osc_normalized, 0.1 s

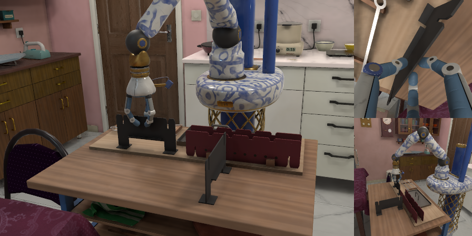R 491 -166 113, 0 0 -100, 100 3 0, 22, tips 0 -19 146, 17 9 147, -16 10 147. Base. Camera 1452 349 482, -88 -36 -32, -37 93 -4

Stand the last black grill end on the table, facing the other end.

[0.000, 0.000, 0.000, 0.000, 0.000, 0.000, 0.77, 0.000, 0.028, 0.001, -0.026, -0.009, -0.001, 0.030, -0.018, 0.001, 0.000, 0.000, 0.000]
